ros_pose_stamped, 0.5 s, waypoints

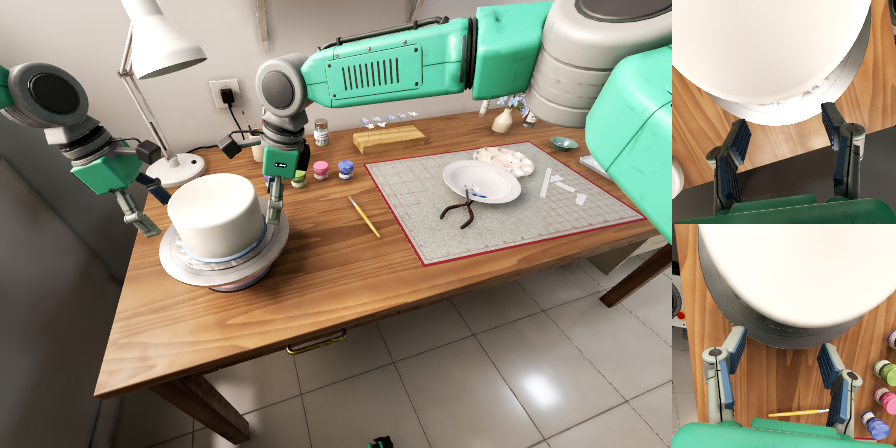R 547 43 151, 0 26 -97, 100 0 0, 76. L 548 248 151, 0 -26 -97, -100 0 0, 75. Base. Head -9 44. Camera 126 -11 494, 71 -11 -70, -16 -99 0
right_pose: {position: {x: 0.5468, y: 0.0432, z: 0.1513}, orientation: {x: -0.703, y: -0.700, z: -0.091, w: 0.092}}
right_gripper: {position: 0.0757}
left_pose: {position: {x: 0.5484, y: 0.2482, z: 0.1512}, orientation: {x: 0.700, y: -0.702, z: 0.092, w: 0.093}}
left_gripper: {position: 0.0754}
base: {forward: 0.0000, left: 0.0000, turn_left: 0.000}
head: {pan: -0.156, tilt: 0.767}

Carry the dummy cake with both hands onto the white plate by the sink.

right_pose: {position: {x: 0.5463, y: 0.0729, z: 0.1317}, orientation: {x: -0.703, y: -0.699, z: -0.092, w: 0.091}}
left_pose: {position: {x: 0.5480, y: 0.2196, z: 0.1320}, orientation: {x: 0.700, y: -0.702, z: 0.094, w: 0.093}}
base: {forward: 0.0001, left: -0.0001, turn_left: 0.000}
